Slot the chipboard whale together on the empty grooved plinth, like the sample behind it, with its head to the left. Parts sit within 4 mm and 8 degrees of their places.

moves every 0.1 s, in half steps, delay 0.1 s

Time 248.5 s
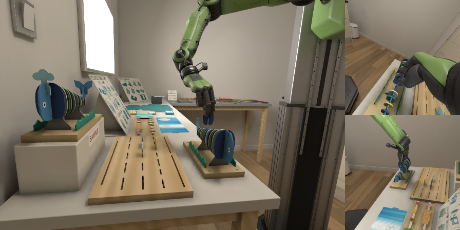C510 R530522400525597495522489403000t516542623i522556625m504555624r490540566e537420458

R500542498e498544498
R500526498e498528498
hold
hold
hold
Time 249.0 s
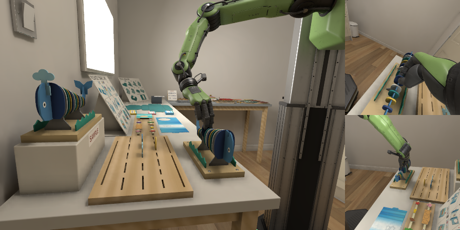C510 R530530400525597495522489403000t516542623i522556625m504555624r490540566e536429457

hold
hold
Rt499496500i500502500m500503500
Ri499502500m501503500
Ri499503500
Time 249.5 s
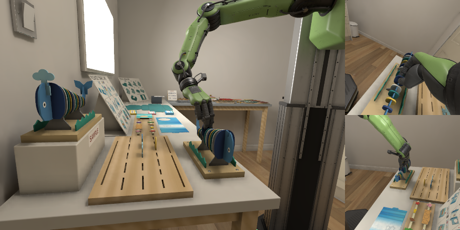C510 R530530400525597495522489403000t516541623i522556625m504555624r490540566e536429457

Rt499495500m500503500
Rt499497500i500503500m499503500
Rt499498501i500501501m499503501
hold
hold
hold
